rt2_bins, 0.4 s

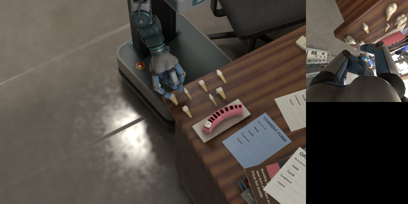R 396 -335 67, 66 -13 -74, 75 5 66, 0, tips 0 22 128, 26 0 158, 0 -18 96, -26 0 158. Base. Camera 1132 -944 1737, -39 27 -88, 62 78 -3

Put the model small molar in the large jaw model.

0 120 128 114 150 125 115 255 128 128 128 128 128 128 128 128 128 128 128 128 128 128 128
